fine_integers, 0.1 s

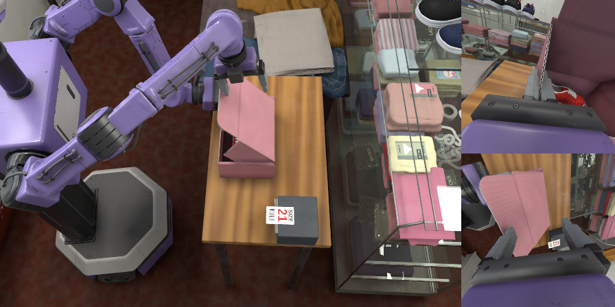R 615 -29 305, 20 -3 -98, 97 -14 21, 92. L 617 74 129, 99 -9 -10, -9 -100 4, 6. Camera 559 -689 1196, 0 47 -88, 100 -9 -5
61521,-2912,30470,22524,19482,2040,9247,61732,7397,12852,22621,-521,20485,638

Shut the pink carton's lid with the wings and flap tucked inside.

60279,-2821,28762,22660,19772,1725,9247,61810,7406,12753,22681,-455,20405,0
